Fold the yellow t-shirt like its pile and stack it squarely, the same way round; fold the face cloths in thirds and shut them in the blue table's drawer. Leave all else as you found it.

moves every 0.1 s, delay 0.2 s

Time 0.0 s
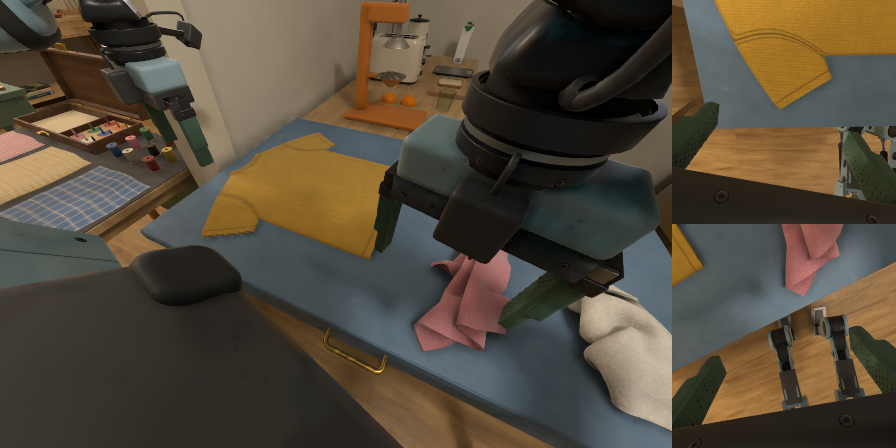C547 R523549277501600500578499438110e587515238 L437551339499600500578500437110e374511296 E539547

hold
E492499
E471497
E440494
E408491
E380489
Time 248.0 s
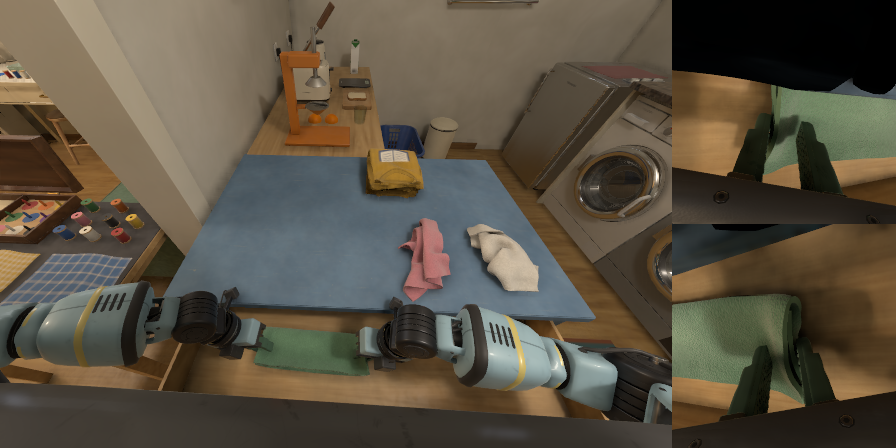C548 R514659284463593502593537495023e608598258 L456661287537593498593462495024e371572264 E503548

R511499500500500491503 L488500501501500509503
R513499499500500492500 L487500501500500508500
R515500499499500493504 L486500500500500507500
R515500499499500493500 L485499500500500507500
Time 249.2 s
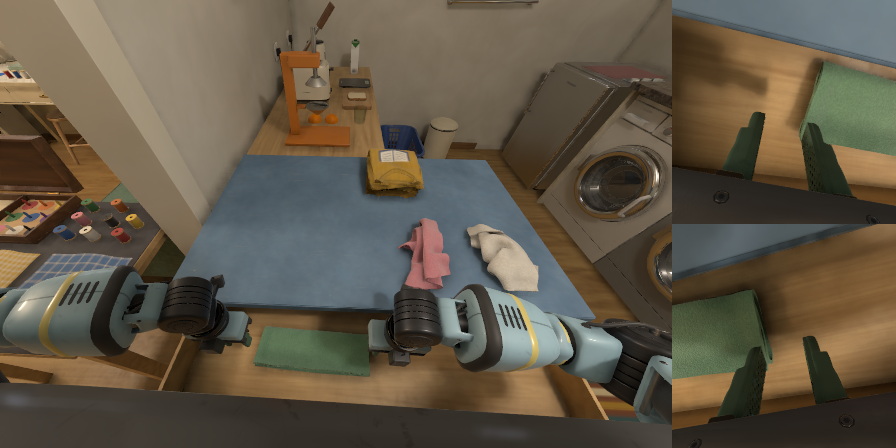C548 R526645283493600501600507495034e607591267 L443647287507600500600493495034e369565266 E503548

R501458501500500497500 L498458499500500503500
R501459500500500497500e495472521 L498460499499500503500
R501462500499500497500e497463524 L499463500499500503500
R501477500e498475515 L499477500500500502500
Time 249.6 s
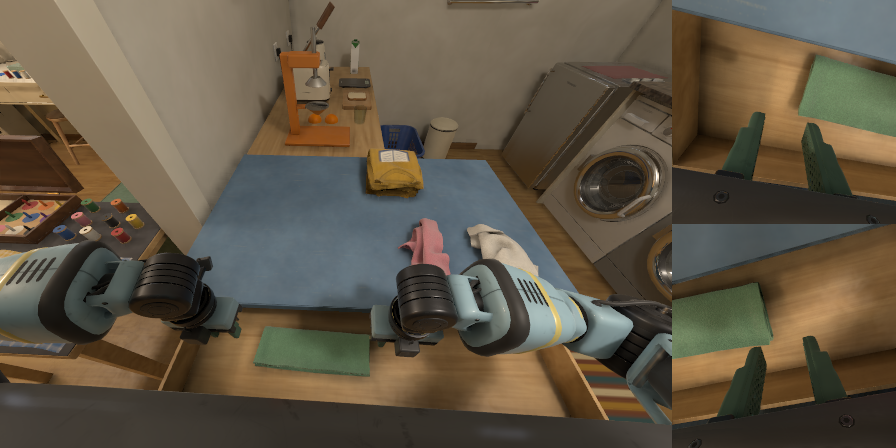C548 R527627283497600501600503495034e605585273 L442629287503600501600497495034e368558266 E503548

R501493500
L500500500
hold
hold
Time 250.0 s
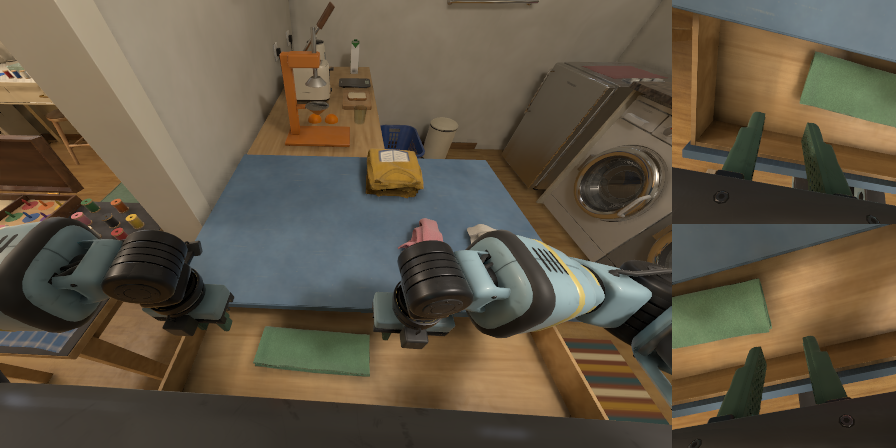C548 R528617283500600500600500495034e605575280 L442618287500600500600500495034e367553267 E503548

B500497500
B500491500
B500484500
B500478500
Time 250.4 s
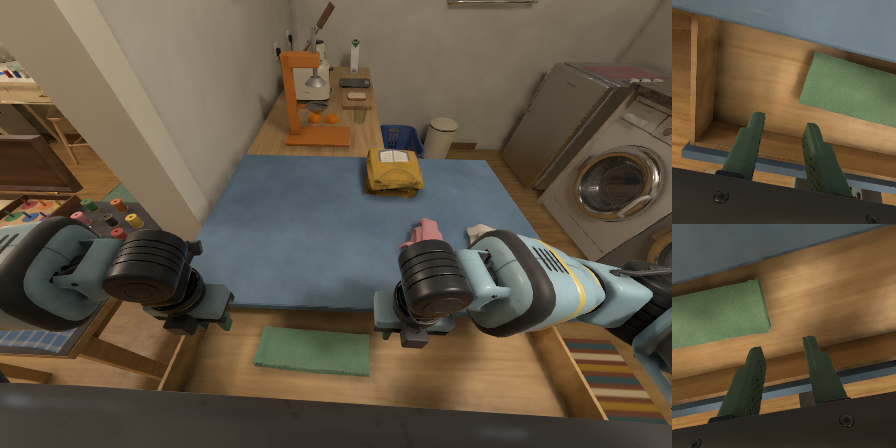C548 R528617283500600500600500495034e605575280 L442618287500600500600500495034e368553267 E503548

R501500500 B500473500
B500470500
B500467500
B500466500
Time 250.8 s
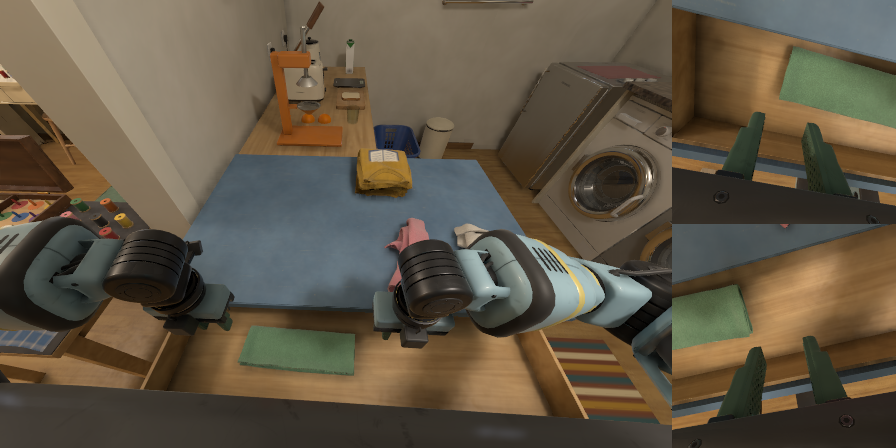C548 R528617283500600500600500495034e603575280 L442618287500600500600500495034e366553267 E503548

B500467500
B500468500
B500471500
B500475500
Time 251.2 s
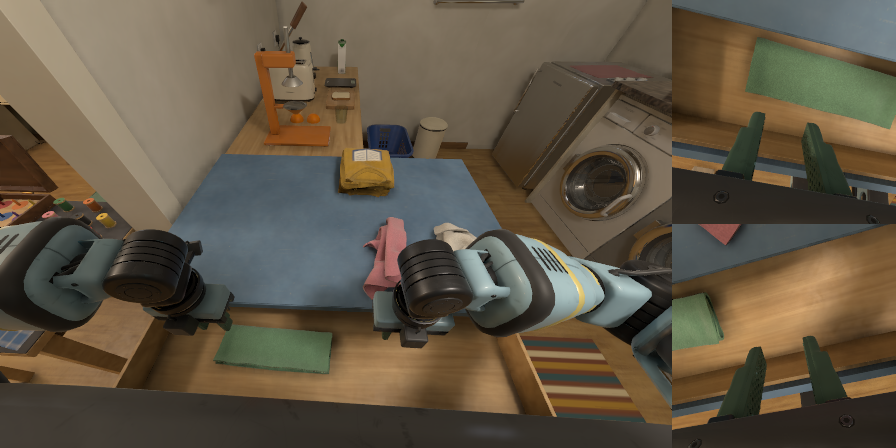C548 R528617283500600500600500495034e602575280 L442618287500600500600500495034e365553267 E503548

B500480500
B500485500
B500491500
hold
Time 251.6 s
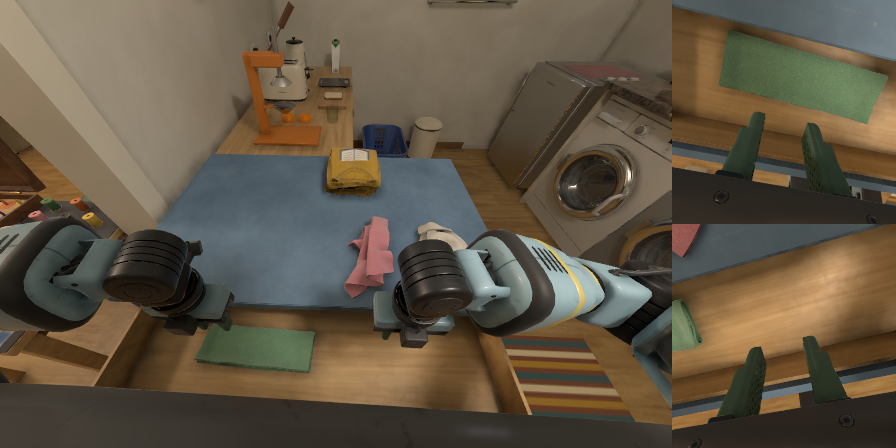C548 R528617283500600500600500495034e603575280 L442618287500600500600500495034e366553267 E503548

hold
hold
hold
hold
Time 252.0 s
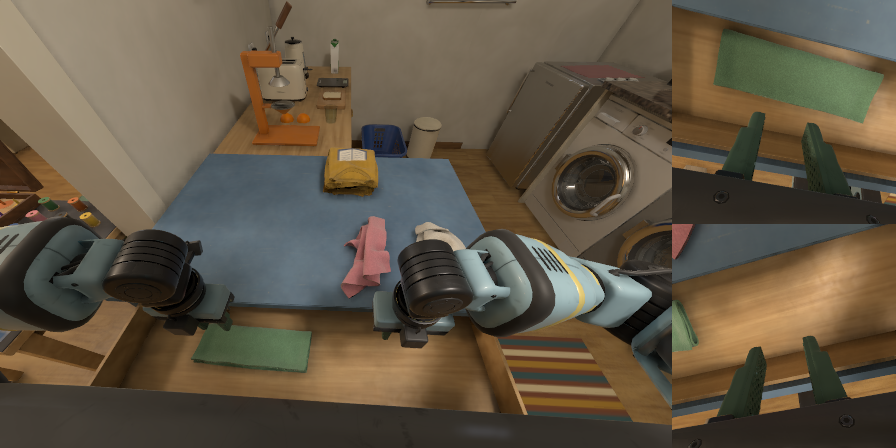C548 R528617283500600500600500495034e605575280 L442618287500600500600500495034e368553267 E503548

hold
hold
R501499505500492500500
R502498509500485500500
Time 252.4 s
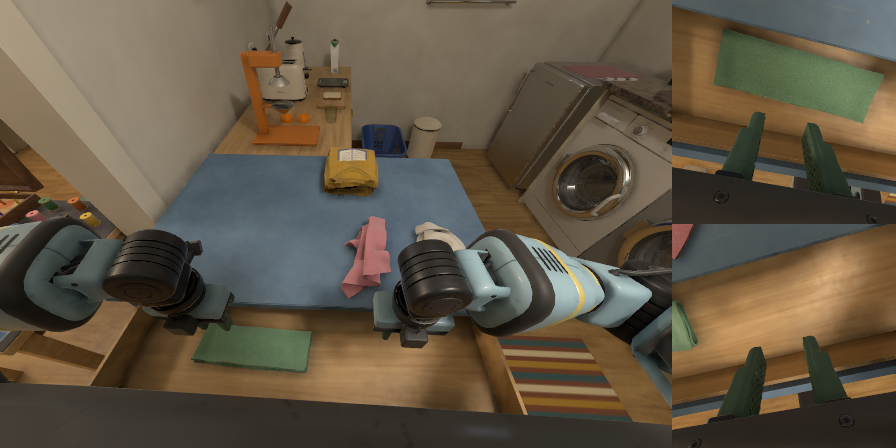C548 R528617283500600500600500495034e604575280 L442618287500600500600500495034e367553267 E503548

R503498511500483500500
R503498511500482500500
R503497511500482500500
R503497510500483500500
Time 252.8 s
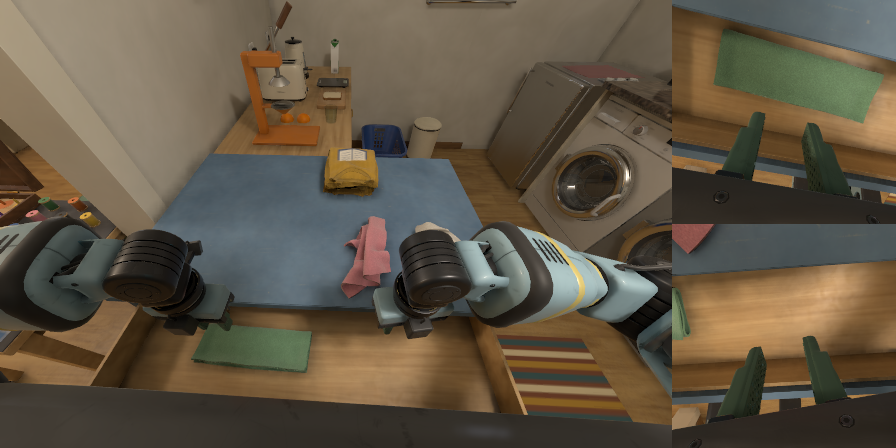C548 R529616287500600500599500516034e605573280 L442618287500600500600500495034e367553267 E503548

R503497511500483500500
R503498511500482500500
R503498510500482500500
R503498510500483500500
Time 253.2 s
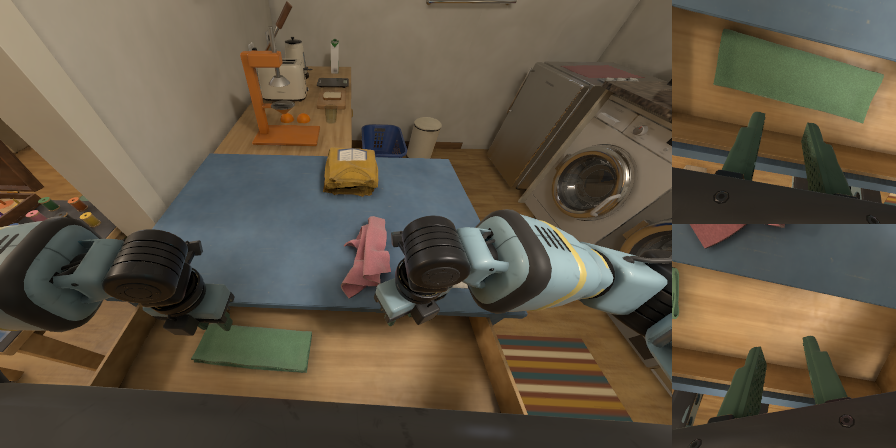C548 R530615292500600500591500542034e606570281 L442618287500600500600500495034e367553267 E503548

R503497511500483500500
R503497511500483500500
R503498511500483500500
R503498511500482500500
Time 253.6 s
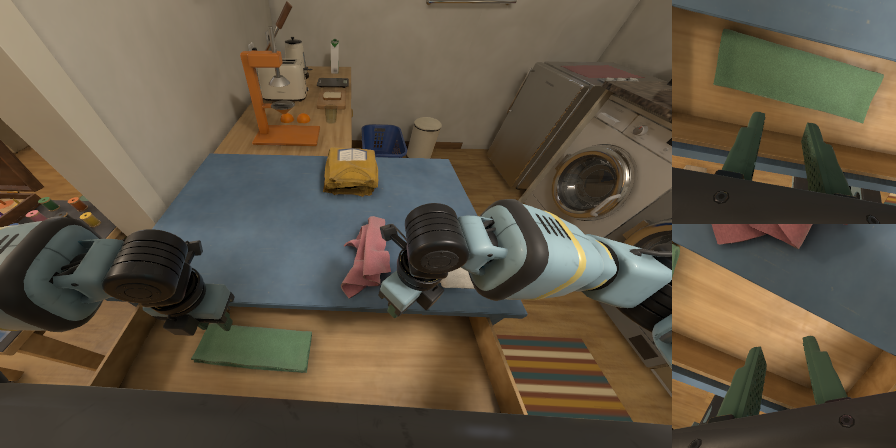C548 R531613296500600500576500565034e607567281 L442618287500600500600500495034e367553267 E503548

R502498510500482500500e501491502
R502497510500483500500
R503497511500483500500
R503498511500483500500
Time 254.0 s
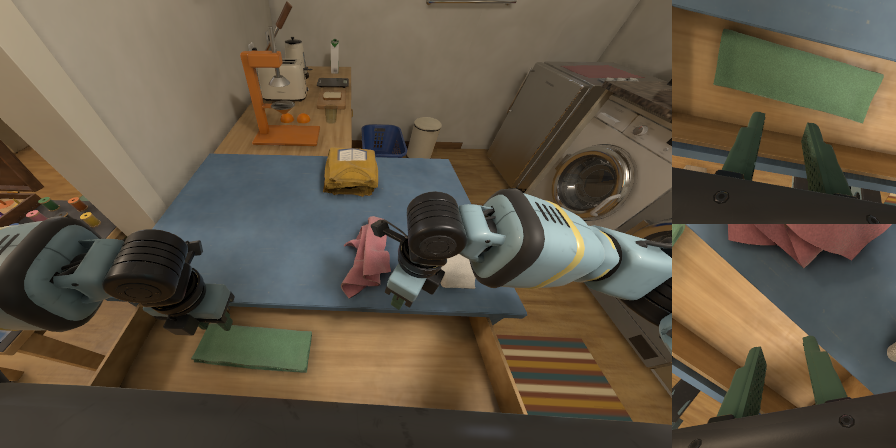C548 R532613301500600500556500583034e607565282 L442618288500600500600500495034e367554267 E503548

R502500511501483500500
R501503511502483501500
R501504511503484501500
R501503511503484500500
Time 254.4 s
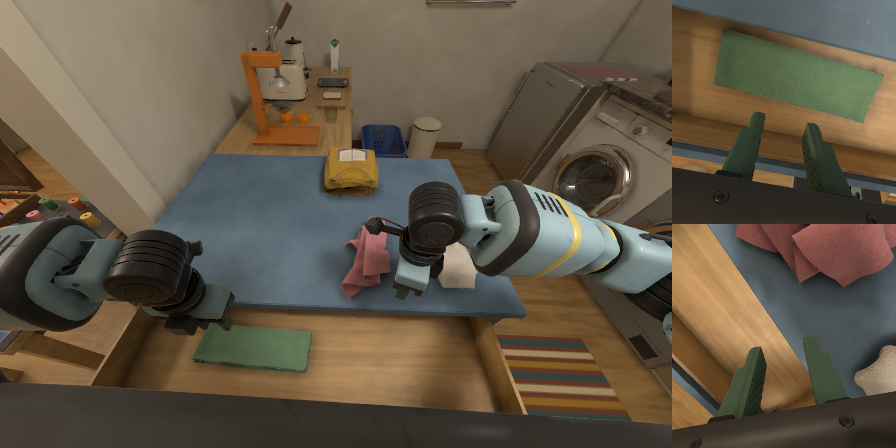C548 R533612306500600501532499595034e607563282 L442618288500600500600500495034e367554267 E503548

R500503512503484500500
R500503511502484500500
R500503511502484500500
R500503511503484501500
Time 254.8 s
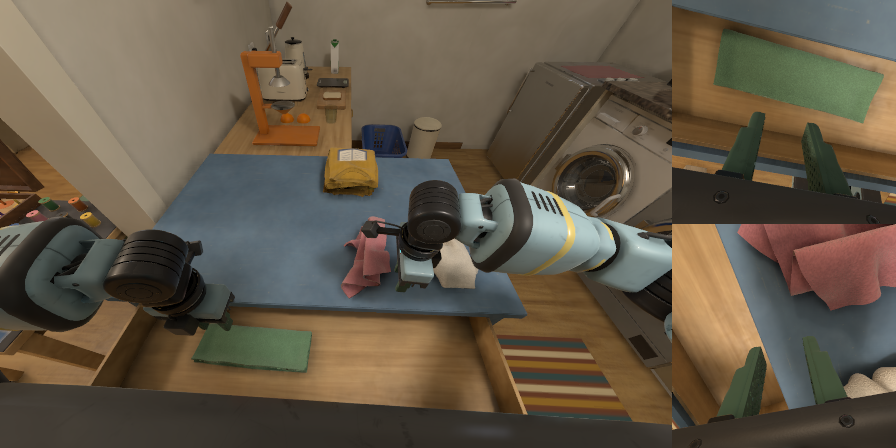C548 R533614310499600504511496599034e608562282 L442618288500600500600500495034e367554267 E503548

R501503511503484501500
R501503511502484500500
R500503511502484500500
R500503511503484501500
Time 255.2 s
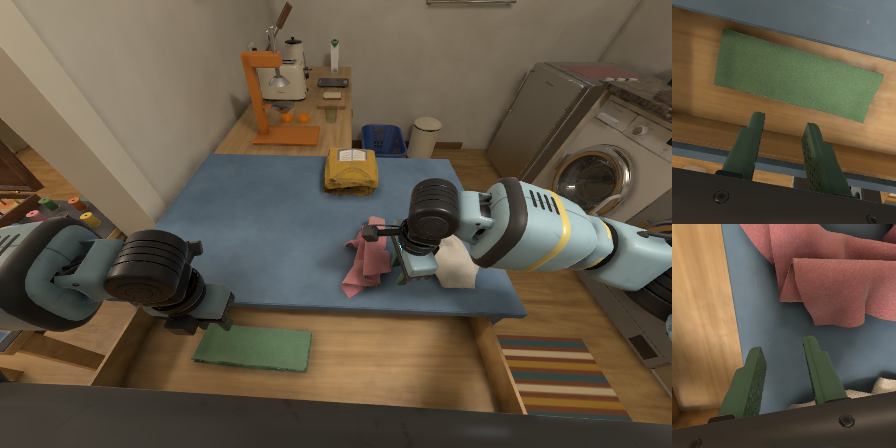C548 R534615315497600507486492599034e608562282 L442618288500600500600500495034e367553267 E503548

R501503512503484501500
R501503511502484500500e501496501
R500503511502483500500
R499503511502483501500
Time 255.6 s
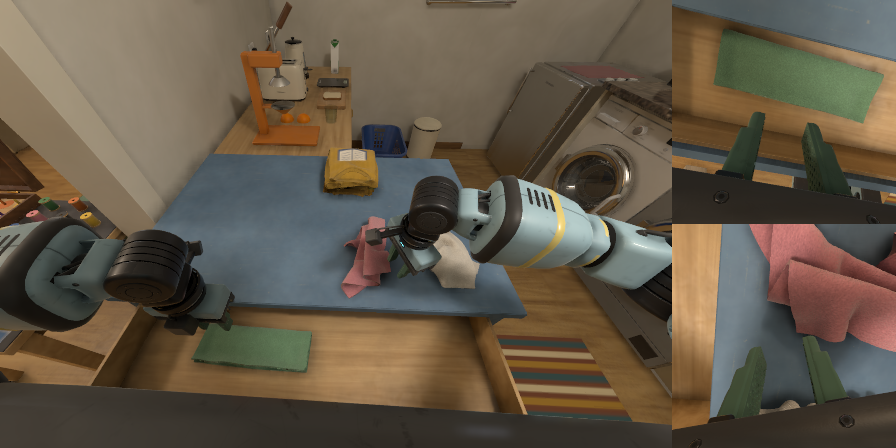C548 R534616320494599510462489592034e608562282 L442618288500600500600500495034e367553267 E503548

R500503511503484501500
R500503510503486501500
R500502506501491500500
hold
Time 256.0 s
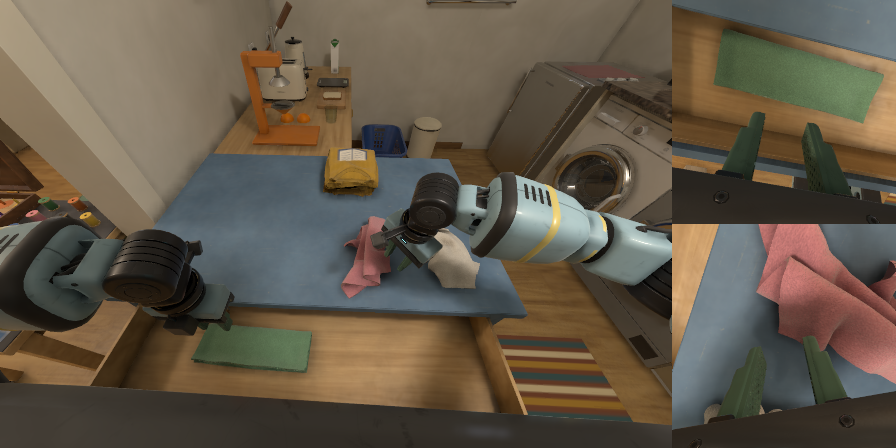C548 R534618326490599512438485577034e608561283 L442618287500600500600500495034e367553267 E503548

hold
hold
R499507500
R498513501
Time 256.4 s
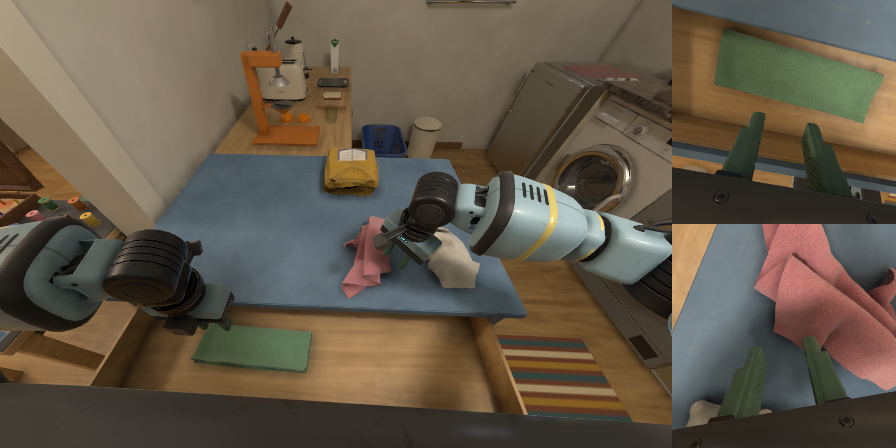C548 R534618327490599511434485573034e607561283 L442618287500600500600500495034e367553267 E503548

R498516501
R498516502
R497516501
R497515501
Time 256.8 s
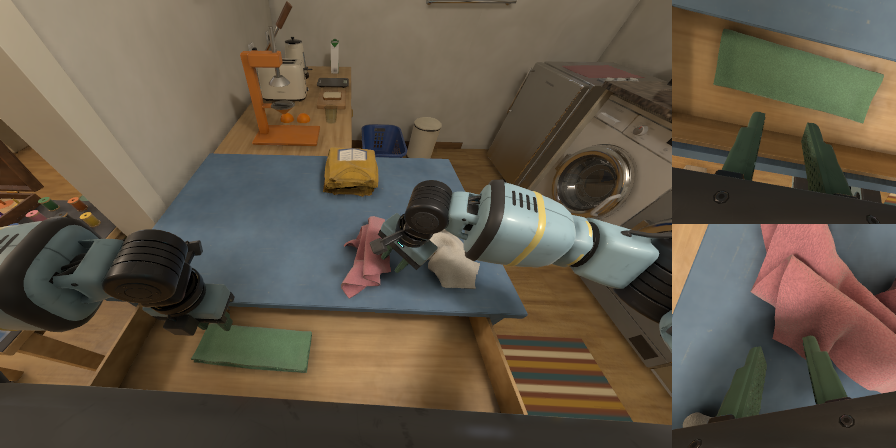C548 R533624327490599511434485574034e607563283 L442618287500600500600500495034e367553267 E503548

R498512501
R499507501
R500505500
R501506500
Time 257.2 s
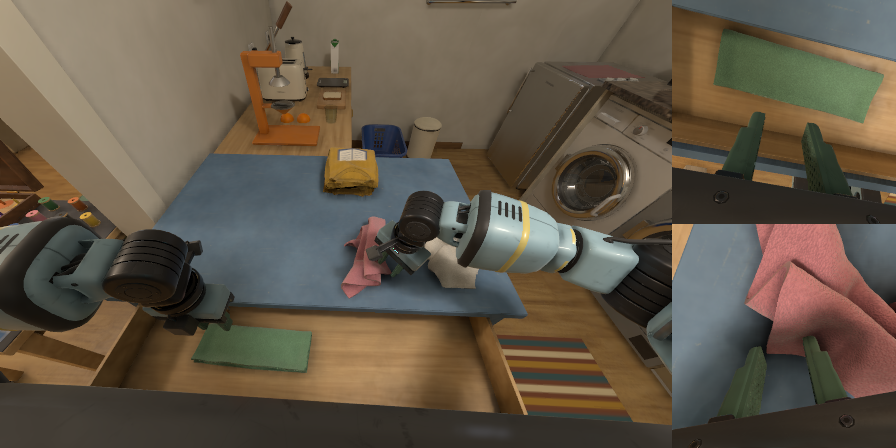C548 R532629328489599511434485573034e605567283 L442618287500600500600500495034e367553267 E503548

R501506500
R501506500
hold
hold
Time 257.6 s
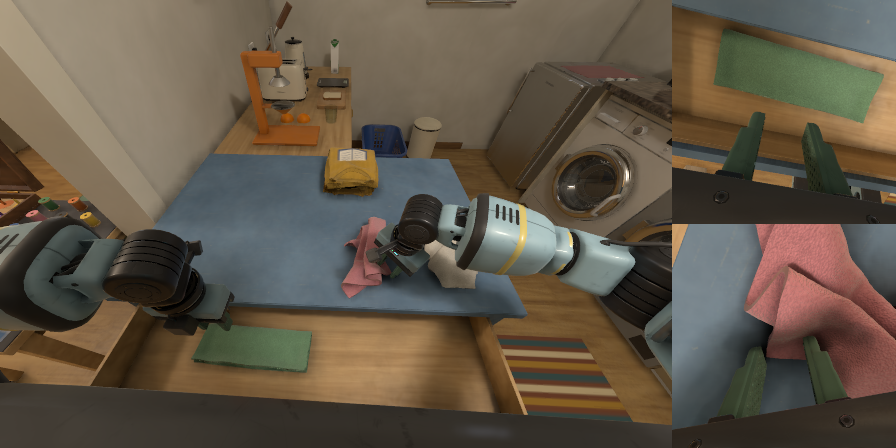C548 R532631328489599512434484573034e605568283 L442618287500600500600500495034e367553268 E503548

R501504500500500499494
R500504501500500499490
hold
R499503500499500499494
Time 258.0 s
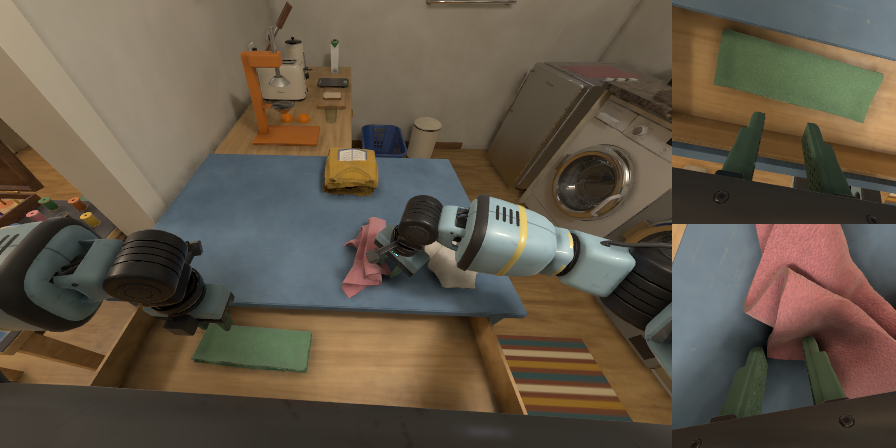C548 R532631328489599513434483573026e605568282 L442618287500600500600500495034e367553268 E503548

hold
R499503501499500500495
hold
R499503500499500499496
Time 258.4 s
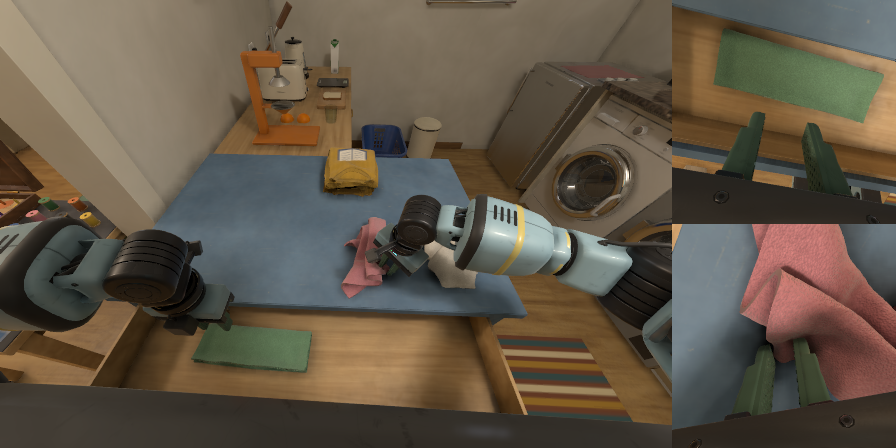C548 R531631328489599512434484573014e604568283 L442618287500600500600500495034e367553267 E503548

R499503501
R498502501500500500497
R498502501500500500500
hold
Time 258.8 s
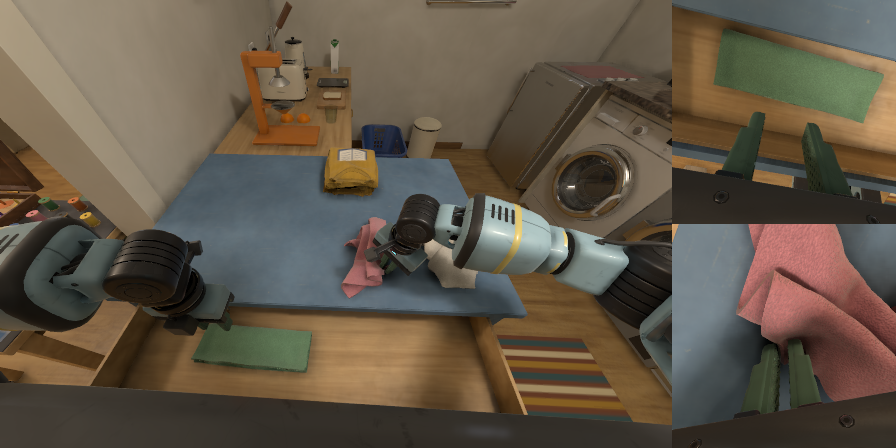C548 R531631329489599512434484573005e604568283 L442618287500600500600500495034e367553268 E503548

R499502501
R498502501
hold
R499502501
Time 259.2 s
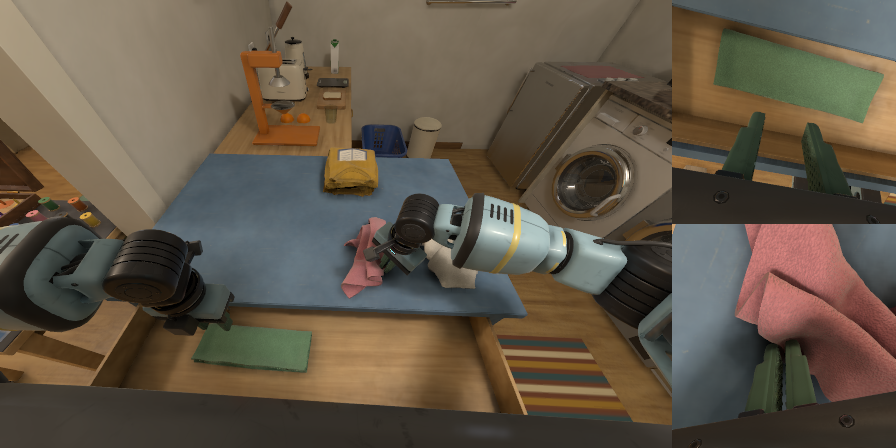C548 R531631329489599512434484573005e603568283 L442618287500600500600500495034e367553268 E503548

hold
R500501501
R502494501499501501500e502494501
R504487500498503502500
R504483500499504502500
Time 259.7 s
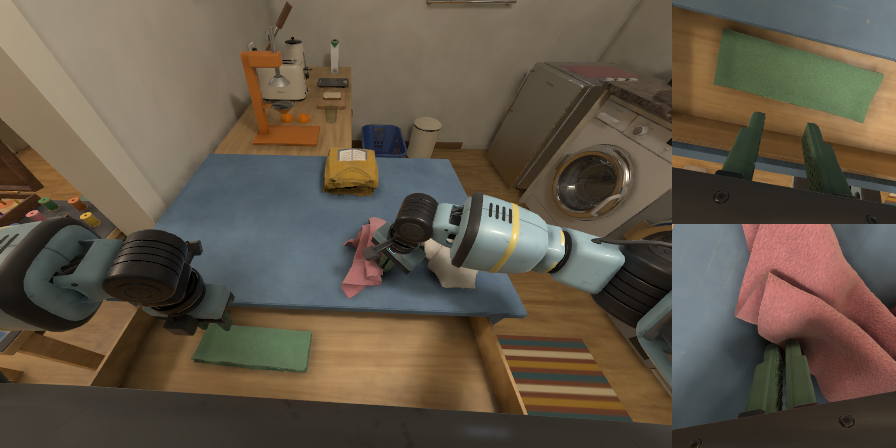C548 R530631329489599512434484574005e603568284 L442618287500600500600500495034e367553267 E503548

R504483500499504502500
R505483500498503502500
R506483500498504502500
R510485500497508504500
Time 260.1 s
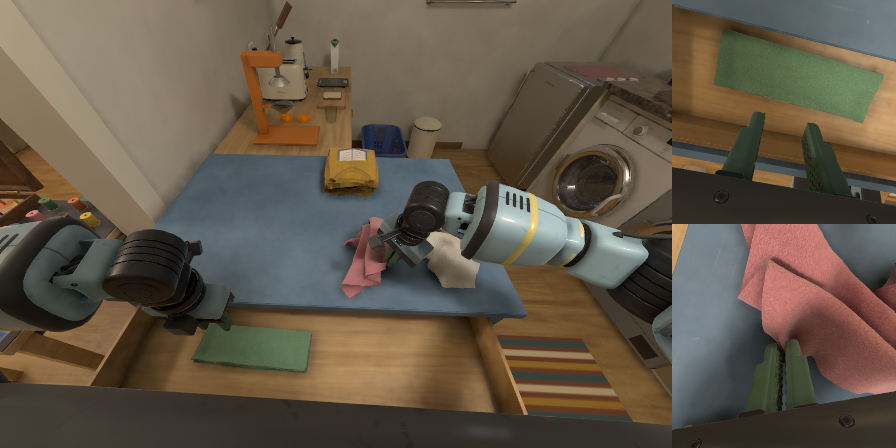C548 R532624329487599510439484578005e605565283 L442618287500600500600500495034e367553267 E503548

R515487500495512505500
R517487500494513506500
R517487501494513507500
R516488501494513506500
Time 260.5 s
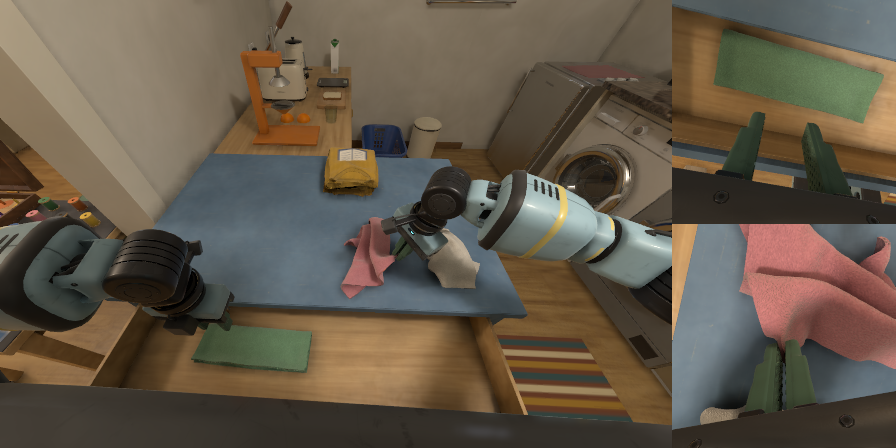C548 R537617329482598507451485586005e610562281 L442618287500600500600500495034e367553267 E503548

R516488500494513506500
R517488500495514506500
R516489501495513506500
R510493500496507504500
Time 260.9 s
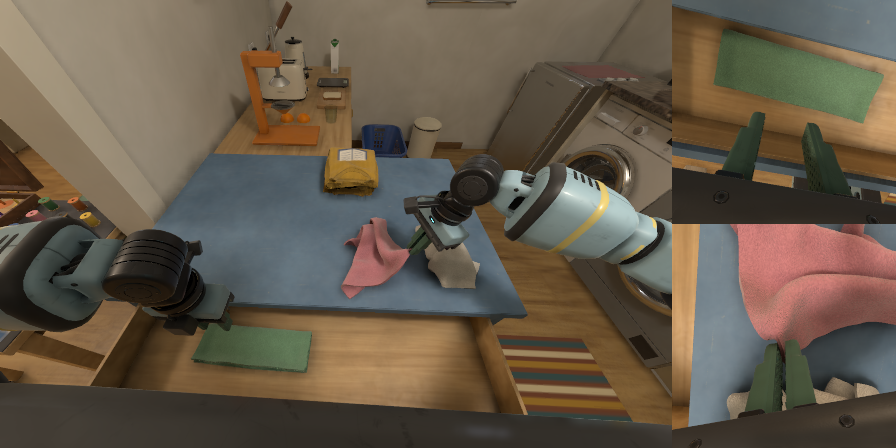C548 R545612330473596503471489595005e616561276 L442618287500600500600500495034e367553267 E503548

hold
hold
hold
hold
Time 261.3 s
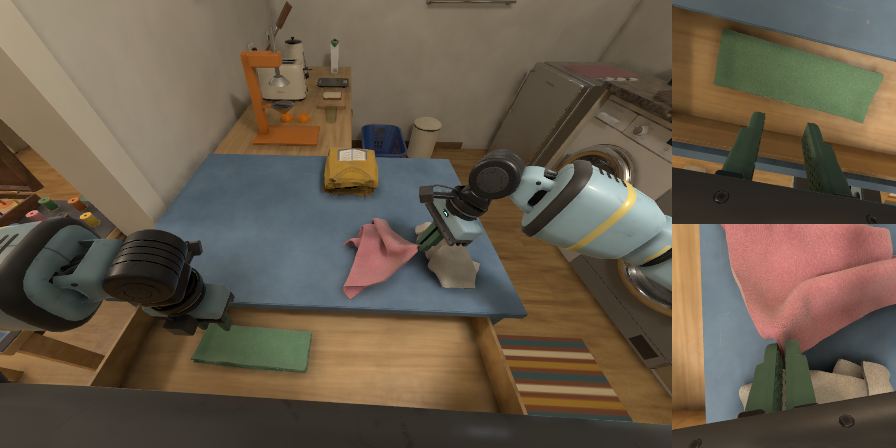C548 R548609330469595501480492598005e619561273 L442618287500600500600500495034e367553267 E503548

hold
R499498503500502500500 L515496506500493500500
R497496507500503500500 L530492512500486500500
R498496508499503500500 L536491515500483500500
R498496508499503500500e495495506 L535492515500483500500
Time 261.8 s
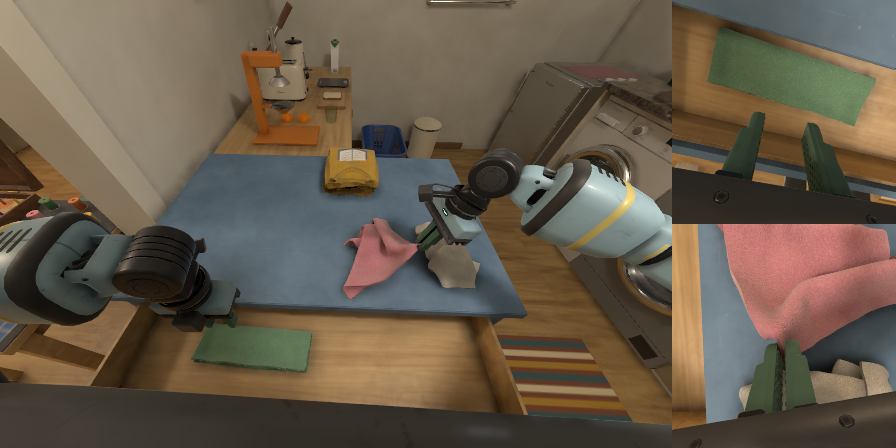C548 R548609331469595502482492598005e620561274 L447617289500600500600500502034e370554270 E503548

R498496507499502500500 L534491514500483500500
R497496507499502500500 L535491513500483500500
R497496507499503500500 L535491514500483500500e534498525
R498496507500503500500 L535493514500484500500
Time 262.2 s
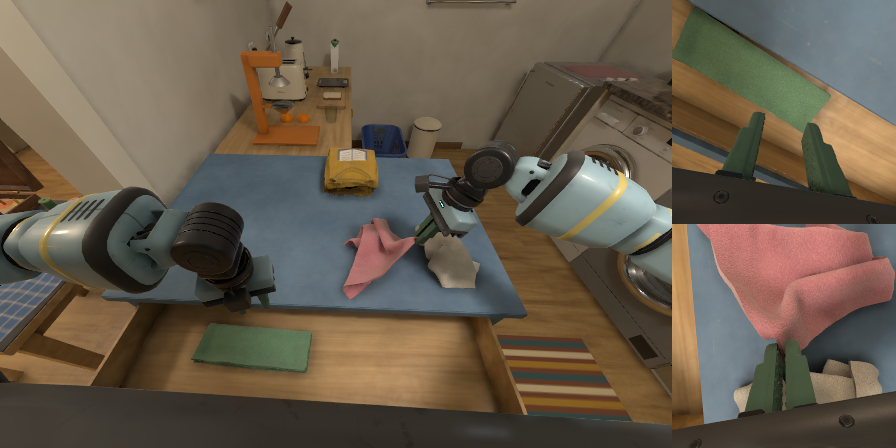C548 R547607334469595501485494599005e617559276 L462613296500600500596500529034e383556285 E503548

R499497505500502500500 L533499512502486499500
R499497503 L532505510503488497500
R499497502 L532507510503488496500
R499498502 L532508510503489496500
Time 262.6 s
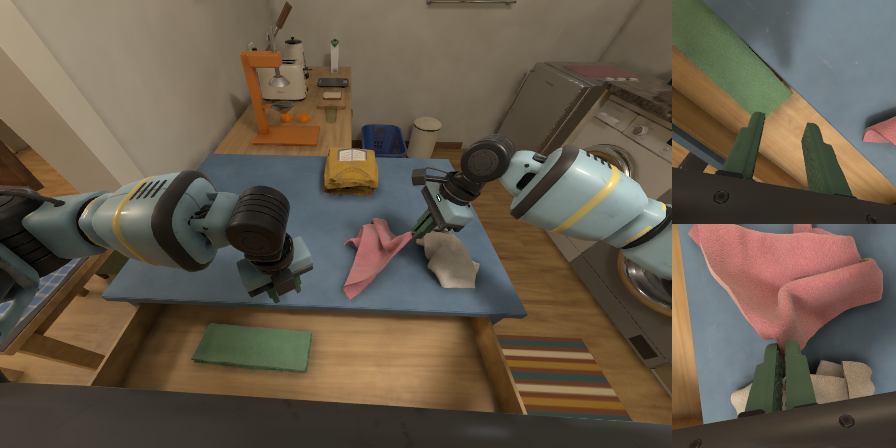C548 R546606337469595502489495599005e615558278 L477612301501600501587499550034e398556294 E503548

R499498503 L532508510503489496500
R499497503 L531507510503489496500e525505508
R499497502 L531508510503489497500
R499498502 L531508510503489497500
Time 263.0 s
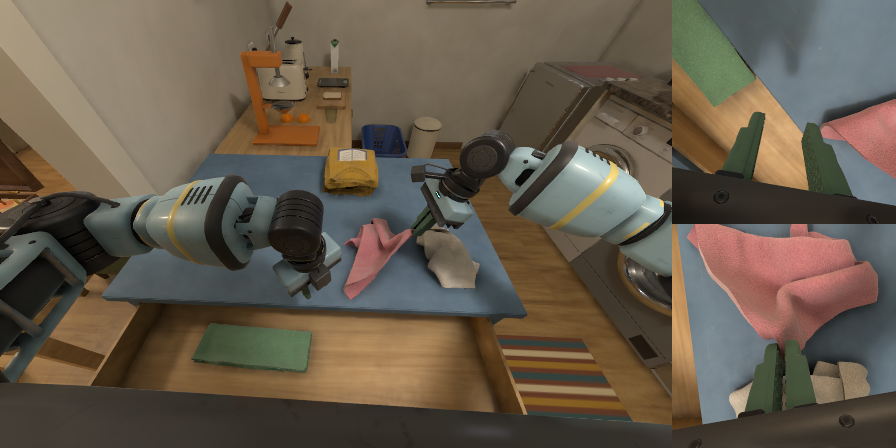C548 R546604338469595502489495599005e614558278 L491615305506600506576492564034e409560298 E503548

R499498502 L532508510503489496500
R499498502 L529507509503490496500
L518504506502494498500
hold
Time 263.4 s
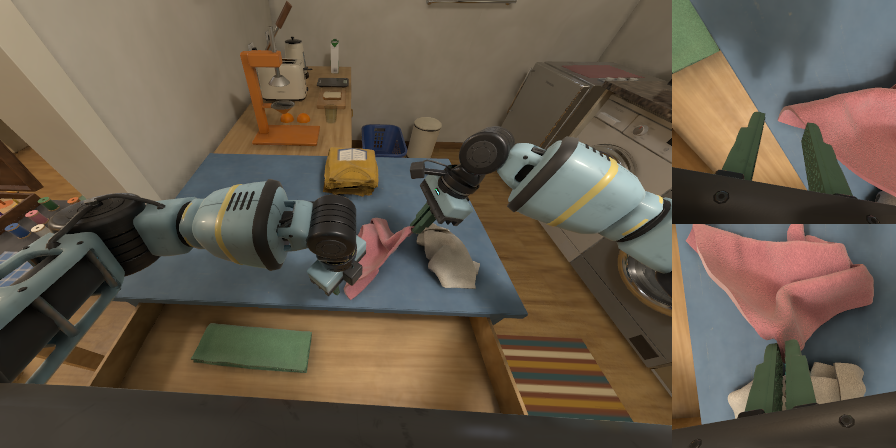C548 R545603338469595502489494599005e614557279 L504618309508599510565487575034e421563301 E503548

hold
hold
hold
hold
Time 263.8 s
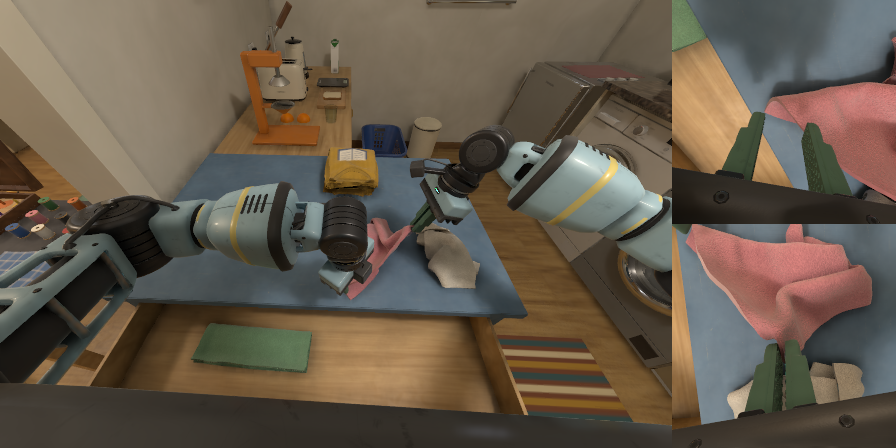C548 R545603339469595502489494599005e613557279 L508619311510599512561484578034e426564301 E503548

hold
L500507499500501500500
L501514499500503500500
L501517499500504500500
L502515499500504500497e501504498
L501515498500504500500e501504499
